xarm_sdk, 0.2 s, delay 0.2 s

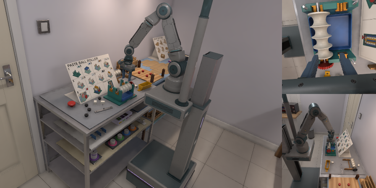R 415 112 173, 0 1 -100, 100 0 0, 48. Base. Camera -427 1211 804, 47 -74 -48, -81 -58 12
arm.set_servo_cartesian([414.8, 112.5, 172.9, 179.8, -0.6, 89.9])
arm.set_gripper_position(373)
base.move(0.0, 0.0, 0.0)

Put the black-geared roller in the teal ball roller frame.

arm.set_servo_cartesian([485.4, 20.7, 158.0, 180.1, -0.5, 89.9])
arm.set_gripper_position(458)
